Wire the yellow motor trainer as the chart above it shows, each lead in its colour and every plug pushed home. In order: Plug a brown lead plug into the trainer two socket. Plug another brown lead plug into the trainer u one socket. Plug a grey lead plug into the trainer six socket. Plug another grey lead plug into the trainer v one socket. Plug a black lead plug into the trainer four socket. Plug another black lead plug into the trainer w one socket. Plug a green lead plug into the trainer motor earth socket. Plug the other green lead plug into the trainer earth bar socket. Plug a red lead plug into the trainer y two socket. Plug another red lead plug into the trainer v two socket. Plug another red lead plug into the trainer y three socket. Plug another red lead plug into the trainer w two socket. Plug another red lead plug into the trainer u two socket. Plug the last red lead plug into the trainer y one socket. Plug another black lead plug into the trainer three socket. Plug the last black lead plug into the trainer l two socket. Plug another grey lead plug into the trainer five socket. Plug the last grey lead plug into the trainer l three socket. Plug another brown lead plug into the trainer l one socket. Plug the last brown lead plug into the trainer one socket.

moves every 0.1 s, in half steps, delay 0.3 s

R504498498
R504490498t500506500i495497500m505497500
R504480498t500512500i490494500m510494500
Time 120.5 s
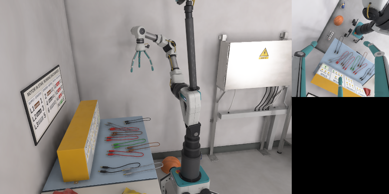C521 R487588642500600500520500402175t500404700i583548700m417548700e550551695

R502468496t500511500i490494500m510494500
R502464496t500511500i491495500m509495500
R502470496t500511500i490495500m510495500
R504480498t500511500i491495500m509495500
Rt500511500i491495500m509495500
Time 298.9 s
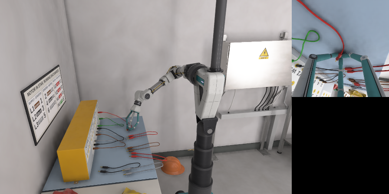C521 R460700599467584456579500439008t500485699i506505697m494505697e561599663

R490374484502538496500
R461384471502542496500
R435404464502540496500
R429436466502534496500m505490497e512680508
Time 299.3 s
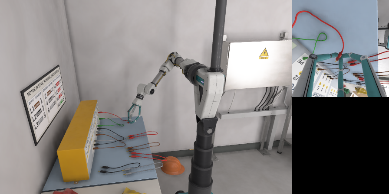C521 R462684603462585463570500428008t500485699i507505698m494505697e557570664

R439464476500526496500e510720494
R449482479500522498500
R453488477502518498500
R449492475502518498500
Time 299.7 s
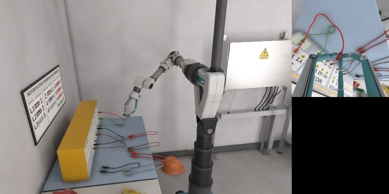C521 R453668599456586473553500415008t500485699i507505698m494505697e558576665

R429494466502524498500i496489497m504490497
R405496458502530498500
R389500447502536496500
R383502445502538496500
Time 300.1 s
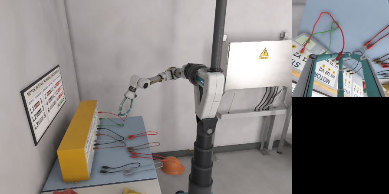C521 R444666596455587478542499409008t500485699i507505698m494505697e555606660

R395506449502532496500
R413512460502526498500t500516494m503489497
R439520472
R460524485
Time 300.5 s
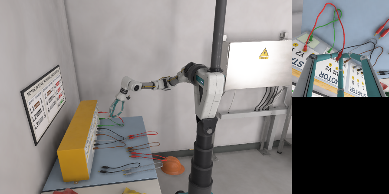C521 R427667590454588487525499403008t500485699i507505698m494505697e537624645

R480518493
hold
hold
Ri496489497m502489498
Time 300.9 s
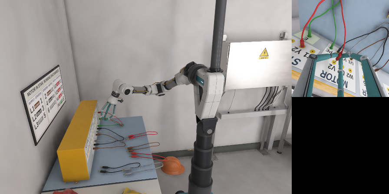C521 R415670585455589493514499401008t500485699i507505698m494505697e525629633

hold
hold
hold
R492498496502504496500
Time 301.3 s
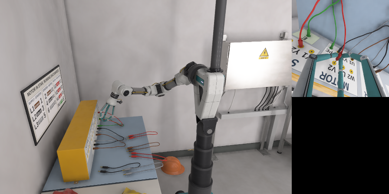C521 R413671585454588493514499401008t500485699i507505698m494505697e525630632

R482498492502508492500
R476498489502510490500
R478500487502510492500
R484498492
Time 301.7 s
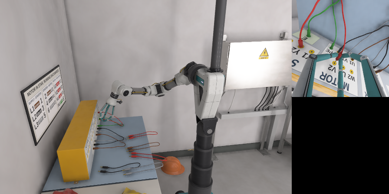C521 R413671585455589494513500401008t500485699i507505698m494505698e524630632

R490500494
R494502496
R496502496
R496500496500500510500
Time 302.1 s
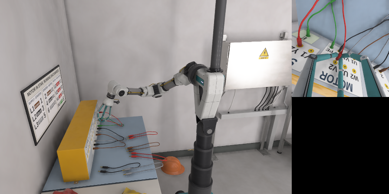C521 R409672584458591497508500400008t500485699i507505698m494505698e519630627

R498498498497500522500
R504496498497500536500
R508494500495500542500
R504490498497500530500
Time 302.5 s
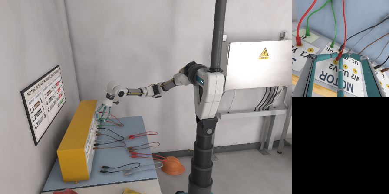C521 R408673584456590497508500400008t500485699i507505698m494505698e518630626

R498490498498500512500
R496490496500500500500
R496494496
hold
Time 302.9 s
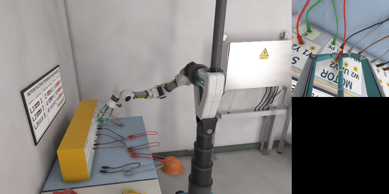C521 R407672584440580495508500400008t500485699i508504698m495505698e528634631

hold
hold
hold
R498494496t500526489i485484491m510482492
R492494496t500533485i477479486m518478487
